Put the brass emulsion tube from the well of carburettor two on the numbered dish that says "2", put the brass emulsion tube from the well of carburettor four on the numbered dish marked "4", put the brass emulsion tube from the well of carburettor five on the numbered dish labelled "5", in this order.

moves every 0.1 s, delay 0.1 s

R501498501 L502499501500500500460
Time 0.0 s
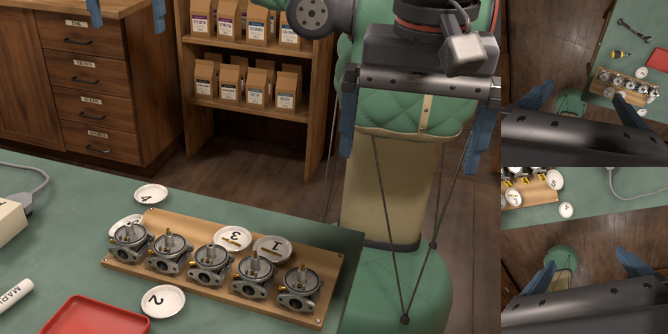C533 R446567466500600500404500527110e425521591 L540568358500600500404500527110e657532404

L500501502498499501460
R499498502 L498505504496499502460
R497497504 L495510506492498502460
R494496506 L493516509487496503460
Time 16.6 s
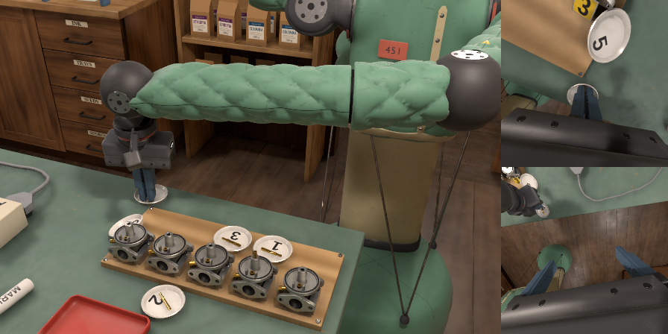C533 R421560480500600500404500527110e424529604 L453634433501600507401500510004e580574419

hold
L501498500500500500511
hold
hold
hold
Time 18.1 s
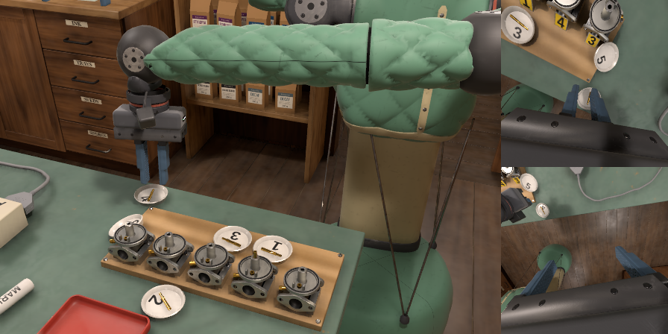C533 R421560480500600500404500527110e424529604 L460622427498598481401500510022e586558417

L531492469482500502500
L532492469481500502500
L532492470482500502500
L532492469482500502500
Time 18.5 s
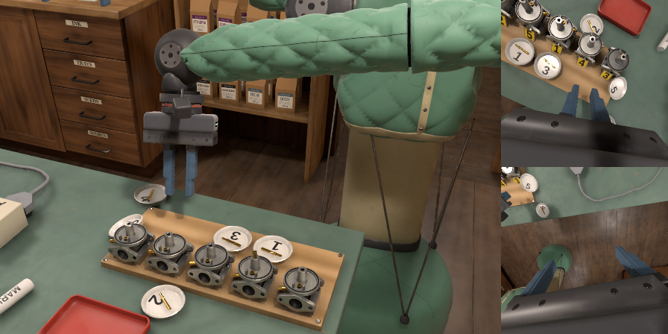C533 R421560480500600500404500527110e424530604 L473619413495589455401500510022e598547413

L531492470482500501500
L531493470482500501500e516489497
L532492469481500502500
L532493470481500502500
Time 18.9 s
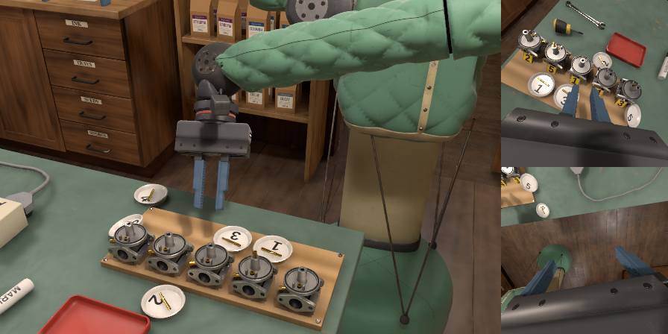C533 R421560480500600500404500527110e424530604 L485616400493574434401500510022e608538411

L532492469481499502500
L530494470482499502500
L523498471485500502500
L514503474488500501500
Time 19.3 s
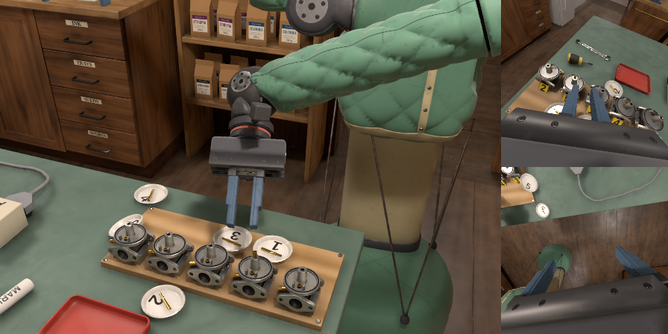C533 R421560480500600500404500527110e424530604 L498614387492554416401500510022e617532411

L506506480492500501500
L502505485495500500500
L501502493
hold
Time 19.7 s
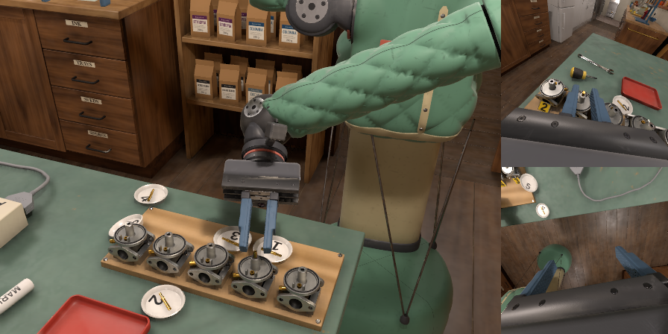C533 R421560480500600500404500527110e424530604 L501617377491543410401500510022e618533410

hold
hold
hold
hold
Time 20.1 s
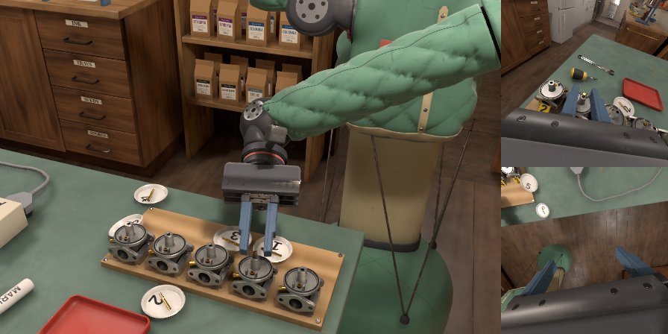C533 R421560480500600500404500527110e424530604 L502617377491543410401500510022e618533410

L500499500
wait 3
L501498501500500501478
hold
hold
